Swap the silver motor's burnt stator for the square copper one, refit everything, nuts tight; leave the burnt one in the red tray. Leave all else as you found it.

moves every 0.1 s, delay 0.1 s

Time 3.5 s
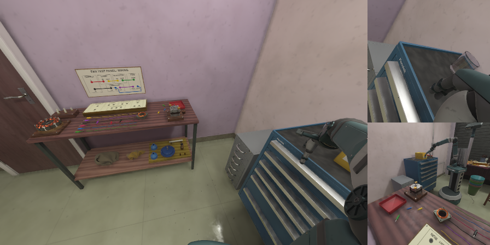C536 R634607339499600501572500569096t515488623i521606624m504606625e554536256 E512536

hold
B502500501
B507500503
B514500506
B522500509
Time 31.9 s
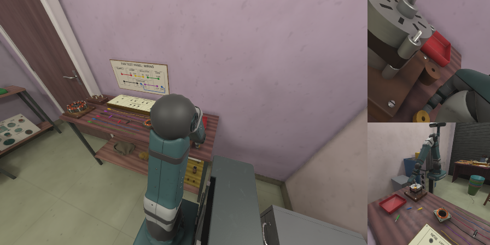C539 R525657385500600500540500592014t515525624i516562625m507545562e494538303 E428539

Rt500495500i500509500m500499505
Rt500498500i500506500m500499506
Rt500502500m500500507
R500498500m500500506
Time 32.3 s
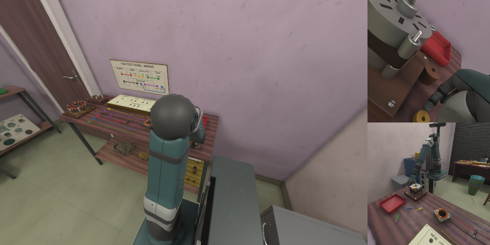C539 R525657385500600500540500592021t515521624i516570625m507544567e494538303 E428539

R500488500i499500500m500500505
R500475500m500499504
R500462500m500500502
R499454501
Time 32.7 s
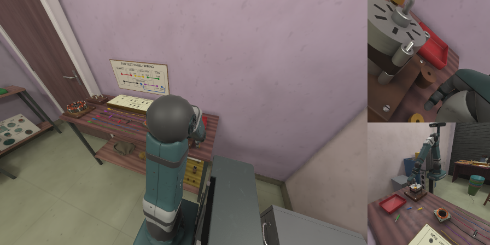C539 R525650385500600500540500592019t515523624i515571625m507543573e490536296 E428539

R497450503500499500500m500500501
R495451507500498500500
R487460516499495500500
R479472526499493500500
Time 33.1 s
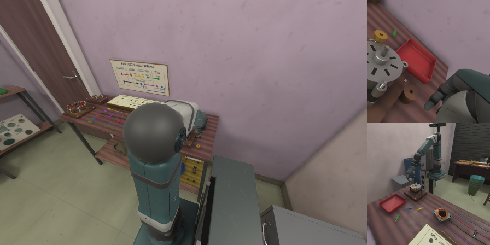C539 R523628387500600501537499593019t515523624i515571625m507543574e486534287 E428539

R473486534500492500500
R468496539500491500500
R466500540500491500500
R466502540501491500500
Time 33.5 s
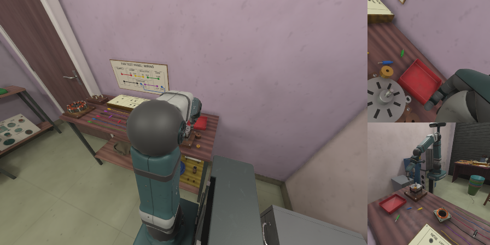C539 R511623402500600499525501597019t515523624i515571625m507543574e487536296 E428539

R470508534501493500500
R476516527501495500500
R486520516501497500500
R494521505
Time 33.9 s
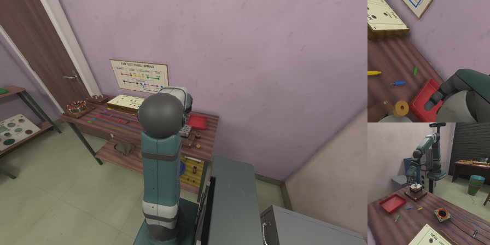C539 R501628416500600500515500599019t515523624i515571625m507543574e488539307 E428539

R498513500
hold
R499500500
hold
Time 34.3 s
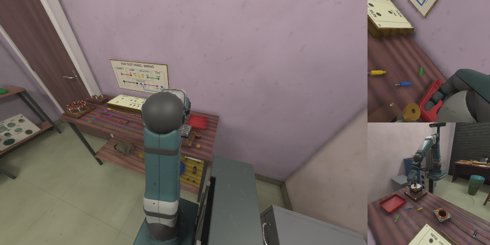C539 R500632416500600500514500599019t515523624i515571625m507543574e488539309 E428539

R499500499
R495500492500499500500
R489500486499498500500
R484501490499497500500
R482500499500496500500t499497501
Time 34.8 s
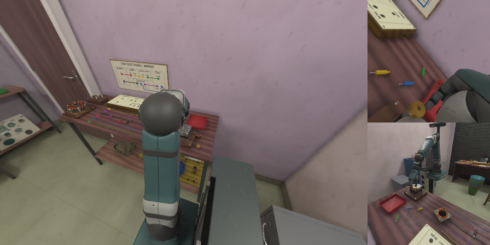C539 R497632413500600500512500599018t516525624i514573626m507543574e487538306 E428539

R483501508500497500500
R488501515500498500500i502492499
R499500520
R508500518500501500500i500499500
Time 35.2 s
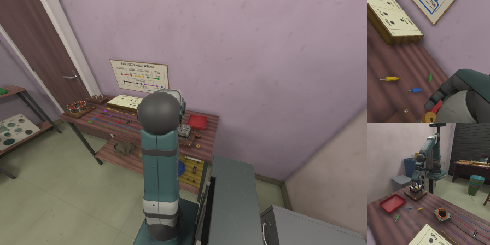C539 R492632417500600500508500600019t515523625i515570625m507543574e486540311 E428539

R515500510500503500500
R519500502500504500500t498506499
R517500493500504500500t494510498
R511500485t493515498
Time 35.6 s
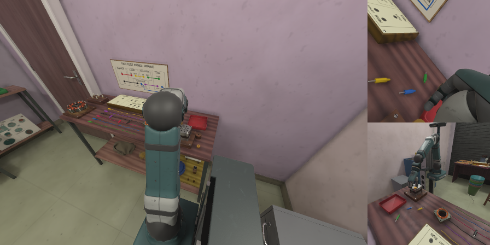C539 R498632420500600499513501599028t518514625i515570625m507543574e488540312 E428539

R500500481t496512498
R492499482501499500500t500503500
R485499490500497500500t502498501
R482500499500496500500t502495501
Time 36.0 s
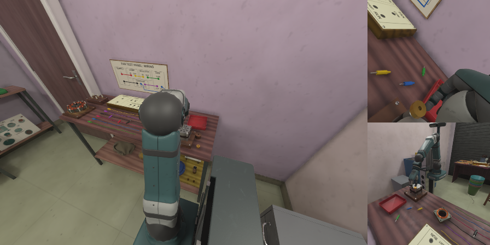C539 R497632413500600500513500599015t514528624i514573626m507543574e486538306 E428539

R483501509500496500500
R489501516i502492499
R499500519
R508500517499501500500i500499500
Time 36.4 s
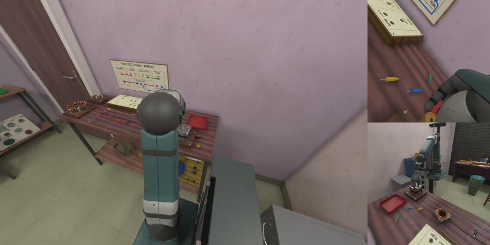C539 R492632417500600500509500600018t515524624i515570625m507543574e486540311 E428539

R515499510500503500500i500501500
R519499502501504500500t497504499
R517500492501503500500t493509499
R511500485500502500500t492514498
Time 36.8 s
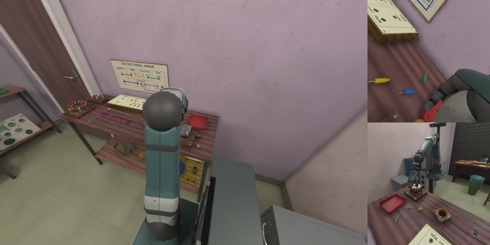C539 R498632420500600500513500599028t518514625i516570625m507543574e488540311 E428539

R501500482t496511498
R492500482500499500500t500502500
R485500490500497500500t502498501
R482500499500496500500
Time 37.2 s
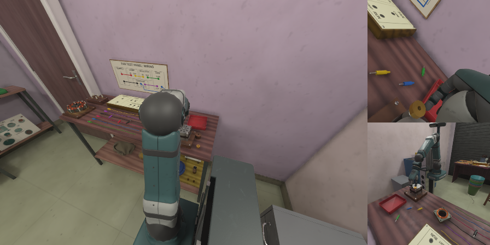C539 R497632413500600500513500599016t514527623i515573626m507543574e487538306 E428539

R483500508500496500500
R488500515500497500500i501492499
R499500520500499500500i500496500
R508501518499501500500i500499500
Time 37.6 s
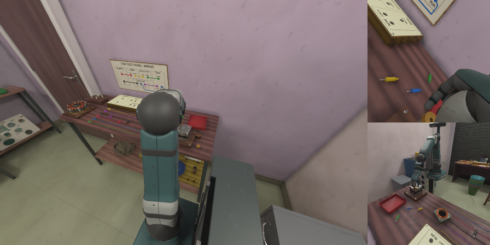C539 R491632417500600500508500600018t515524625i516570625m507543574e486540311 E428539

R515500510500503500500
R519499502501504500500t497505499i500501500
R517500493501503500500t493510498
R511500485500502500500t492514498
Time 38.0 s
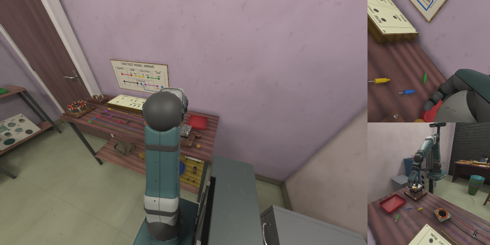C539 R498632420500600500513500599028t518514625i516570625m507543574e488540312 E428539

R501500481t496512498
R492499482500499500500t500502500
R485500490500497500500t502498501
R482500499500496500500t502494501
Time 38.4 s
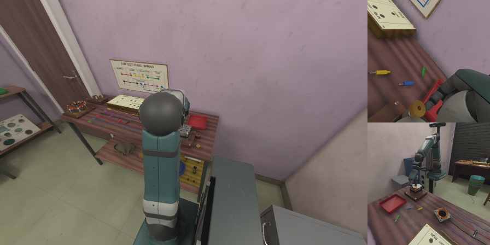C539 R497632413500600500513500599016t514528623i515573626m507543574e486538306 E428539

R483501508500496500500i501494500
R488501516i501492499
R499500520
R508500518500501500500i500499500
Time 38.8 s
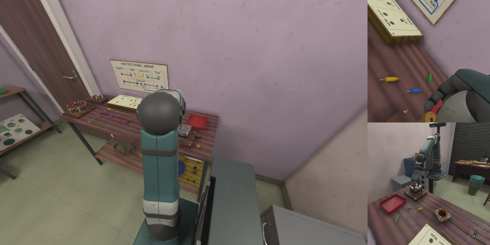C539 R492632418500600500509500600018t515523624i515569625m507543574e486540310 E428539

R515500509500503500500i500501500
R519500501500504500500t497505500
R517500493501503500500t493510499
R512500487501502500500t493514499
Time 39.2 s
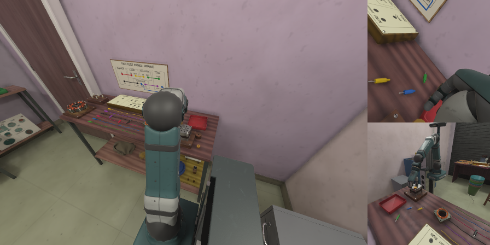C539 R498632420500600499513501599028t518514625i516570625m507543574e488540311 E428539

R506500489t497512498
Rt500502500
Rt502498500
hold
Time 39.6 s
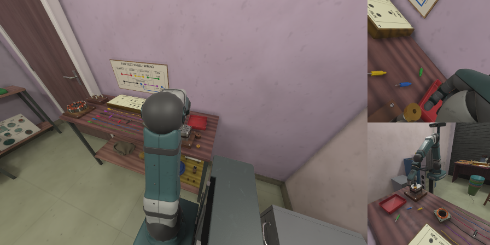C539 R500632416500600500514500599015t514526624i516570625m507543574e488539309 E428539

R499499498500500500500
R495500492500499500500
R490500486500498500500
R484500490500497500500
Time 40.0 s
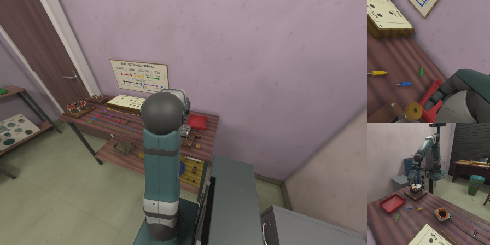C539 R498632414500600500513500599017t516525624i516570625m507543574e487538306 E428539

R482500499500496500500t499497501
R483501509499497500500
R488500516499498500500t500499500i501492499
R499500519i500496500
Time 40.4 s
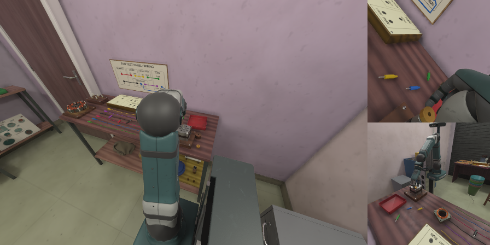C539 R492632415500600500509500600020t515523625i515571625m507543574e486539309 E428539

R508500518500501500500i500499500
R515499510501503500500i500501500
R519500501501504500500t497505499i500501500
R517500492500504500500t493511499
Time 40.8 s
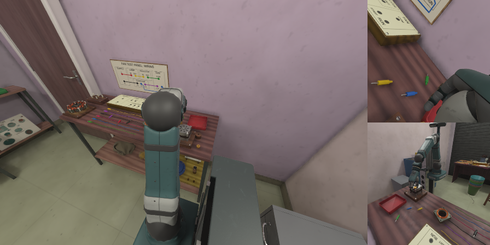C539 R496632420500600500511500599029t521513625i515570625m507543574e488541312 E428539

R511500486t493514499
R500500481t497511499
R491499482501499500500t500502500
R485499490500497500500t502498500
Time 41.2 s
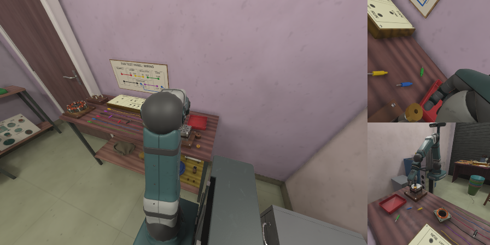C539 R498632414500600500514500599015t513527624i515570625m507543574e487538306 E428539

R482500499499496500500t502495501
R484501509499496500500i501494500
R489501516i501492499
R499500519
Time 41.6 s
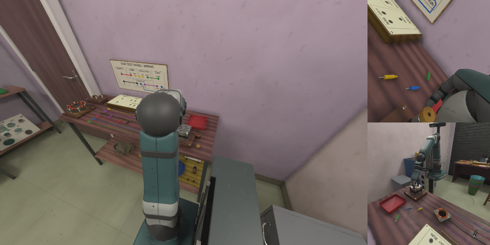C539 R492631415500600499509501600019t515523625i515571626m507543574e486539309 E428539

R508500518501501500500i500499500
R515500510501503500500
R519500501500504500500t497505499i500501500
R517500492500503500500t493510498
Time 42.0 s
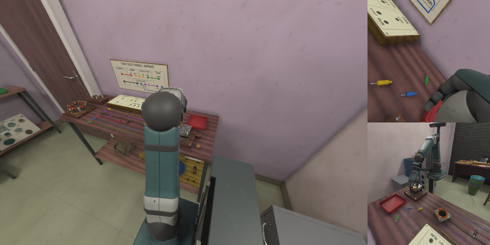C539 R497631420500600499512501599029t520513625i515570625m507543574e488541312 E428539

R511500486501502500500t493514498
R500500481t496511498
R491499482500498500500t500502500
R485500490500497500500t502498501
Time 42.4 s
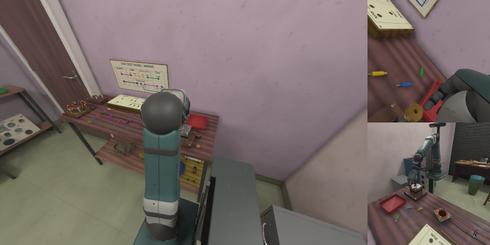C539 R497631413500600500513500599014t513528623i515571625m507543574e487538306 E428539

R482500499500496500500t502495501
R484500508499496500500
R489501516i501492499
R499501520
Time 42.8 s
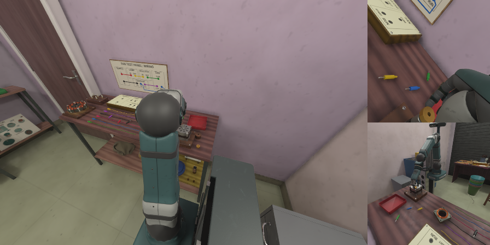C539 R492631415500600500509500600019t515523624i515572625m507543574e486539309 E428539

R508500518500501500500i500499500
R514499509501503500500
R519499502501504500500t497506500
R517500493500503500500t494510499i500501500
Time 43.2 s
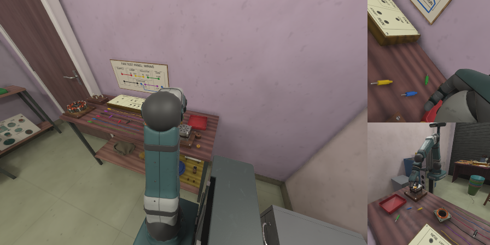C539 R496631420500600500512500599028t521513625i515570625m507543574e488541312 E428539

R511500485500502500500t494515498
R500500481t497512498
R492499482501499500500t500502500
R486500490500497500500t501498501
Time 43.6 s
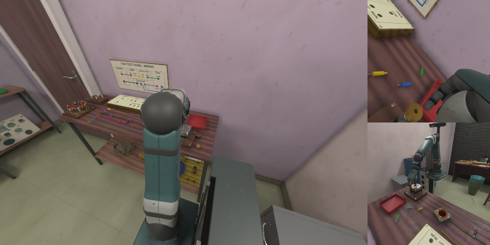C539 R497631413500600500514500599014t513528623i515571625m507543574e487538306 E428539

R482500499499496500500t502495501
R483501509499496500500i501494500
R488501516500497500500i501492500
R499500519500499500500
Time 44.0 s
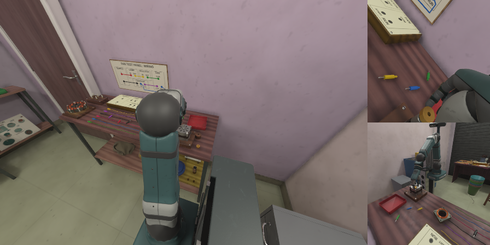C539 R492631415500600500509500600019t515523624i515571625m507543574e486539309 E428539

R508500518500501500500i500499500
R515499510500503500500i500501500
R519499502501504500500t497505499
R517500493501504500500t493510499
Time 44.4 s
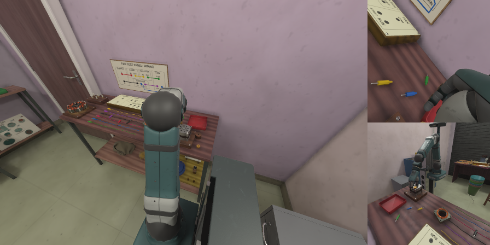C539 R497631420500600499512501599030t520512625i515570626m507543574e488541312 E428539

R511500485t493515499
R500500481t497512499
R492499482500499500500t500502500
R485500490500497500500t502498500
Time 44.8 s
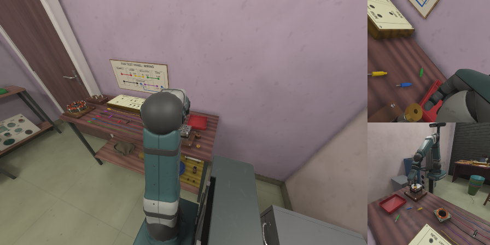C539 R498631414500600500514500599015t513527624i515570626m507543574e487538306 E428539

R482500499500496500500t502495501
R484501508499496500500t501497500i501495499
R489501516i501493499
R499500520
